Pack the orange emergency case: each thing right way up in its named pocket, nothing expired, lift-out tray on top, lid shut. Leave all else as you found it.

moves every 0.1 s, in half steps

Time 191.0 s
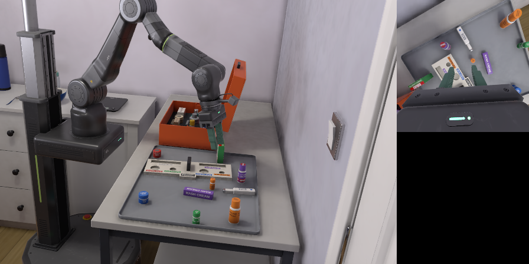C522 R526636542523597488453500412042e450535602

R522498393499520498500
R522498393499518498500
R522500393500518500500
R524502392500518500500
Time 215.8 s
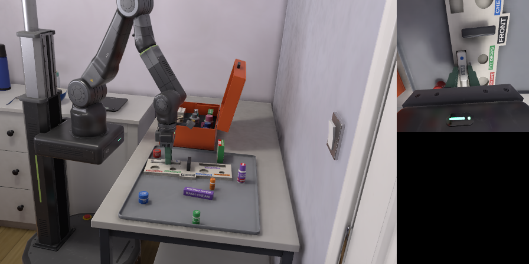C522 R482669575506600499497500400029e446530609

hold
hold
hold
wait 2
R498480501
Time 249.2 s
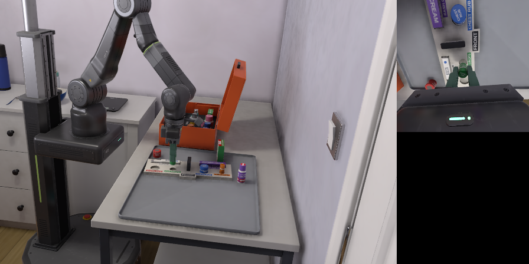C522 R487660563500600500497500400021e444530605

R500504500
hold
hold
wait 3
R498506501
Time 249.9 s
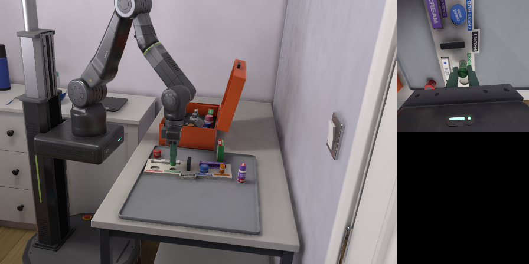C522 R487660562500600500497500400021e444531605

R498516501
R498520501
R499518503
R499516503
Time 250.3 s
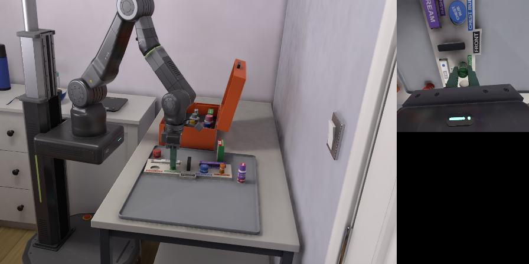C522 R487665563500600500497500400021e447533603

R497514502
R497508502
R498502501
hold
hold
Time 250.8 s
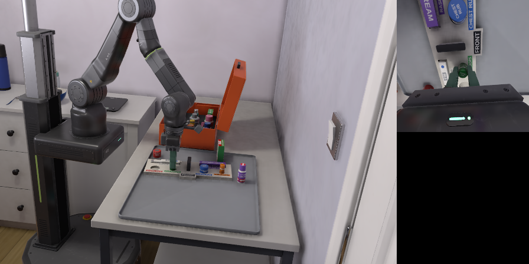C522 R487666562500600500497500400021e448534603

R498498501500500500510
R498498501500500500507
hold
hold
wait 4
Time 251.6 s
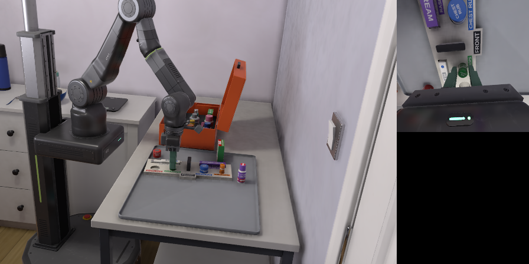C522 R487666562500600500497500400028e448534603

R498480501
R498456504500500500519
R493428508
R488412519
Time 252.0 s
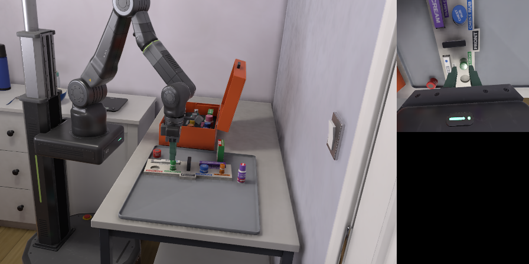C522 R486655563500600500497500400028e443529606

R475416542
R461434566
R451462583
R446488591
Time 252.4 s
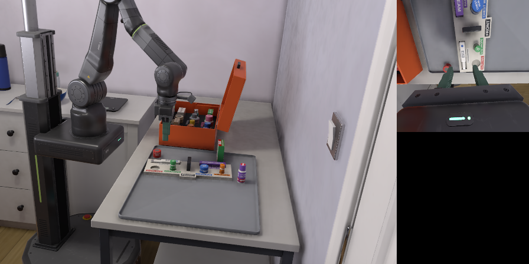C522 R478644578500600500497500400047e428520617

R446518588
R452540578
R468554553
R484558528
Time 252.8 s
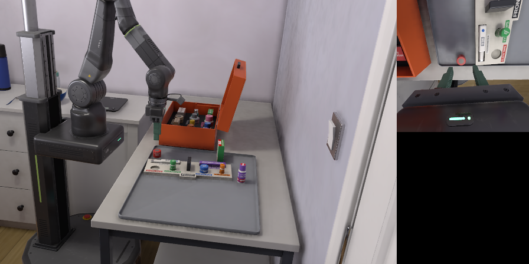C522 R469653592500600500497500400047e424518623

R494550510
R499536503
R498518501
hold
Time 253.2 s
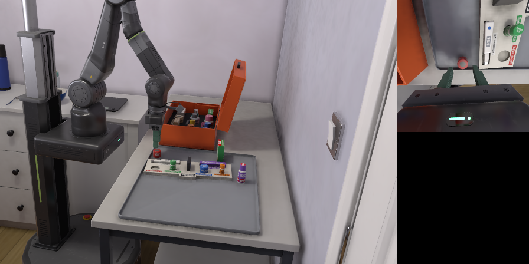C522 R469659593500600500497500400047e431521621

hold
hold
R501512502
R501526502
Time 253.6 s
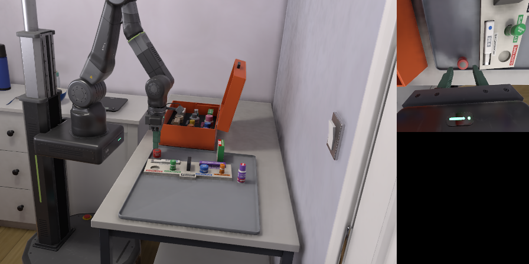C522 R469661593500600500497500400047e432522621

R500534500
R498534501
R498530501
R498524501
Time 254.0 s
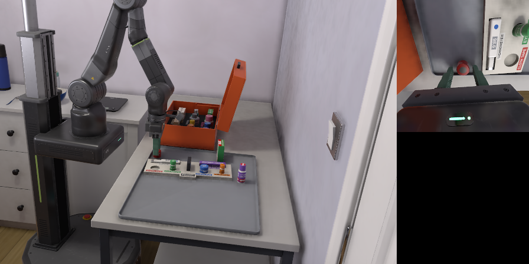C522 R469668593500600500497500400047e440525619

hold
R498502501
hold
R498500501500500500496
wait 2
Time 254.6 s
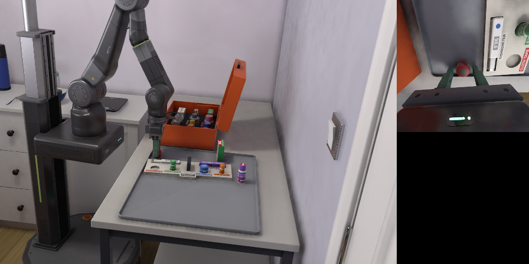C522 R469669593500600500497500400047e441526618

hold
R500498500499500498496
hold
R498500501500500500496
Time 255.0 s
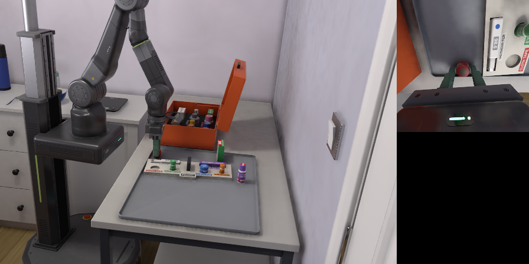C522 R469669593501600500497500400039e441526618

R498500501
R498498501500500500496
hold
R498500501500500500496
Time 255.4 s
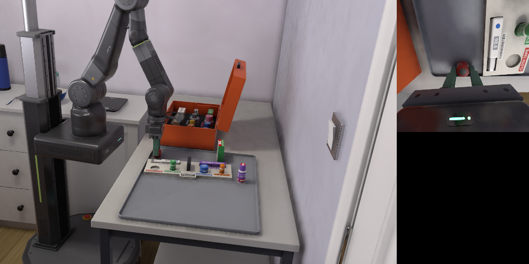C522 R469669593500600500497500400031e441526618

R500500500
hold
hold
hold
R498480501
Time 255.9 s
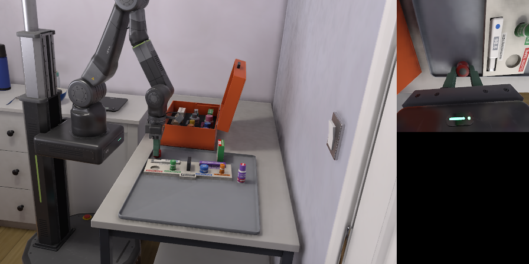C522 R469669593500600500497500400030e441526618

R498460497
R498440480
R500432456
R502448427
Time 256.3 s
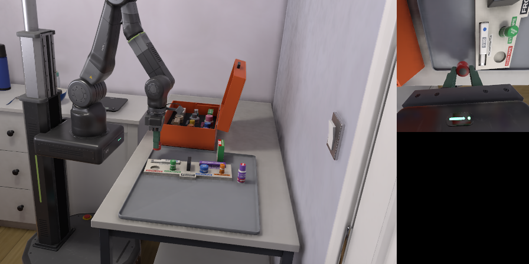C522 R469658588501600500497500400030e431521619

R503474408
R505496403
R504506410
R502518435
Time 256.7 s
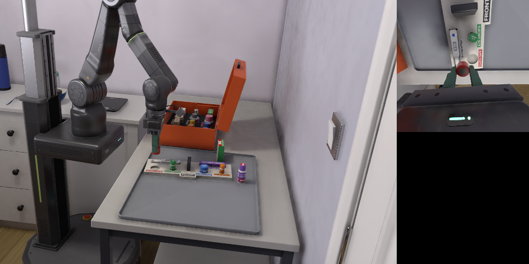C522 R470655568500600501497501400030e432523610

R501528461
R500530484
R500526496
R499514503
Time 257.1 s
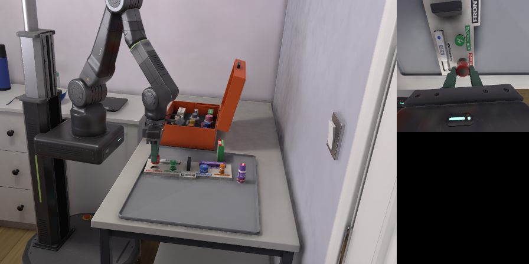C522 R471661563500600500497500400030e437527604

R499504503
hold
hold
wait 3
R498508501
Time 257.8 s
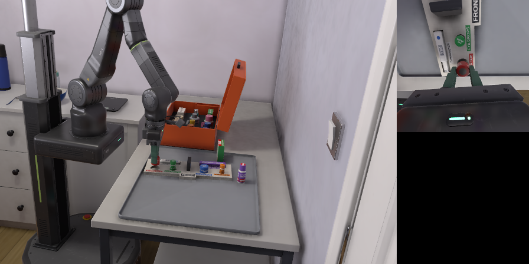C522 R471662563500600500497500400030e437527604

R497516502
R498518501
R498518501
R499518503
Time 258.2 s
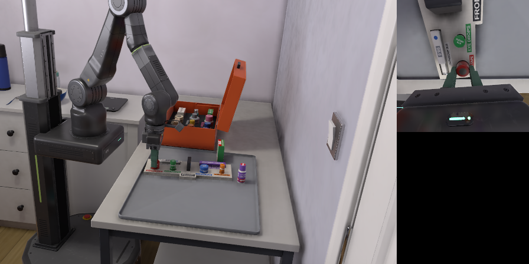C522 R470666563500600500497500400030e440529602

R499516503
hold
R498502501
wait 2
R498498501500500500510
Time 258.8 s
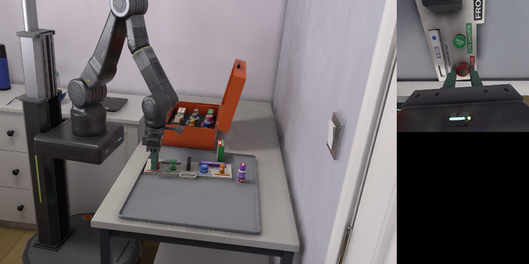C522 R471668563500600500497500400030e442530601

R498498501500500500507
hold
hold
hold
